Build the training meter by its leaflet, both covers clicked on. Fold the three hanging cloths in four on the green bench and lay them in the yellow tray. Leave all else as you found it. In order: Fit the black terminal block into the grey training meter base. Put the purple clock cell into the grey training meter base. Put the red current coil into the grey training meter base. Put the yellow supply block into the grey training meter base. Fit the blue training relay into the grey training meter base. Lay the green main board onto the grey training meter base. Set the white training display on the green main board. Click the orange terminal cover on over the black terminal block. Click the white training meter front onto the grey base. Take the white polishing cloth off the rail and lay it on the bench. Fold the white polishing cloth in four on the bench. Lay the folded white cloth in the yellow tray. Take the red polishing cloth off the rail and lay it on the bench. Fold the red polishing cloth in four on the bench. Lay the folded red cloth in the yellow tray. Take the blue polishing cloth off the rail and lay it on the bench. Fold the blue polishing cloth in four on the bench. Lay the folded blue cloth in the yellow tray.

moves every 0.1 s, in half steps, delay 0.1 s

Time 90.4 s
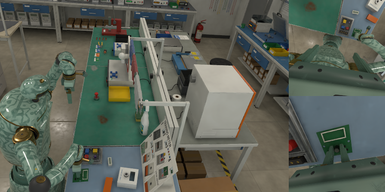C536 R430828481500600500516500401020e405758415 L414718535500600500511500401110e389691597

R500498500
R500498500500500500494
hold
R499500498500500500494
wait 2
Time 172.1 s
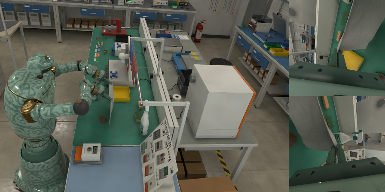C536 R467770600580559509559419506008e431727523 L461770654580559509441581494002e387764710

R520534503498500511500 L518534502498500511500
R522532504498500511500 L521532502498500511500
R524530503499500508500 L524530503499500508500
R526528501499500506500 L524530503499500506500
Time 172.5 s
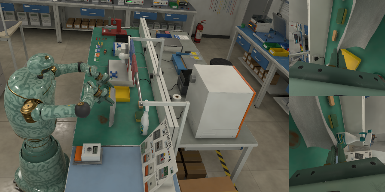C536 R472778600575566508566425507008e432733524 L466778655574566508434575493002e388767708

R527528503501500504500 L526528501500500503500
R527526503 L527528503500500503500
R527526503 L527526503
R528526502500500500500 L527526503
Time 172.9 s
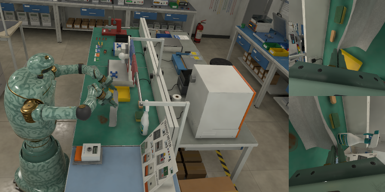C536 R477783601573568508567426507008e433737524 L471784655573568508432573492002e389769706

R528528502 L527526503
R527526503 L528526505500500500500
R527526503500500500500 L527526503500500503500
R528526505500500503500 L528528502
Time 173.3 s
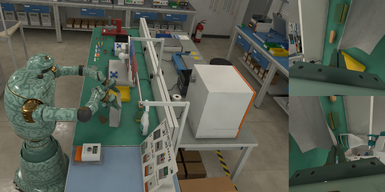C536 R483789602573568508568427507008e433742526 L477790656572568508432573492002e390772704

R530526504 L528526502
R528526502 L527526503
R527526503 L527526503500500500500
R527526503 L527526503
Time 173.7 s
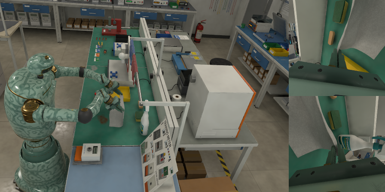C536 R489796602572569507569428508008e434746528 L483796657572569508431572492002e392775701

R528526505501500502500 L527526503500500503500
R527526503 L527526503
R527524503 L527526503
R527526503 L527528503
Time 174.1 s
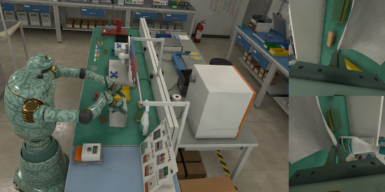C536 R495801603571570507570429507008e434750531 L489801658571570508430571492002e394776698

R527526503501500502500 L525528504
R518528502 L518528502500500503500
R494520499 L496518498
R472510495e500498490 L472510495
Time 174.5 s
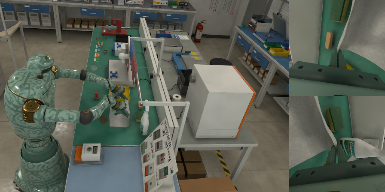C536 R500807603570571508570429507008e433754534 L494808658570571508429570492002e396778695

R459506495 L458504496
R458506496 L458506496
R460512496498500501500 L460510496
R463514497 L462514495
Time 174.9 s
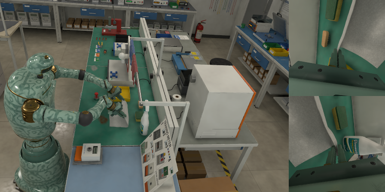C536 R492809603570570508570429507008e433754531 L486809657570571508430571492002e392780698

R462516495 L463516497
R465518495 L465518495
R472514495 L472514495
R480510497 L479510498
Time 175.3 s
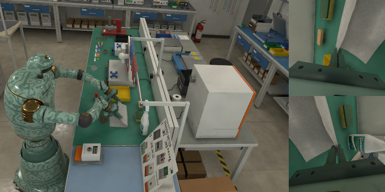C536 R484813602570571508570429508008e433756528 L478813656570571508430571492002e387782701

hold
hold
L500500500
hold
hold
